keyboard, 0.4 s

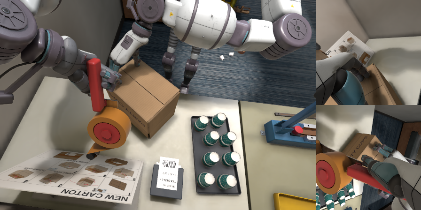R -72 369 225, 84 49 -23, -18 66 73, 0, tips 83 119 97, 32 62 97, 7 57 83. L -106 545 428, 0 100 0, 69 0 72, 86, tips 22 -5 154, 29 -112 155, 6 -111 154. Base. Camera 784, 3 89 45, 100 -3 0

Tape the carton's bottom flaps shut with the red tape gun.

R> d92 r59 s12 i17 e12 l9 L> z2
